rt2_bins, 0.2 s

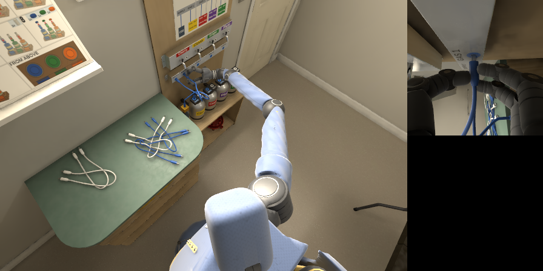R 952 -617 899, 56 83 -1, -9 5 -99, 7, tips 0 -18 159, 15 12 162, -15 11 161. Base. Camera 154 46 1950, 32 -36 -88, -69 -72 5

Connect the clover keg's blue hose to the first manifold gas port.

0 130 128 128 128 128 128 255 128 128 128 128 128 128 128 128 128 128 128 128
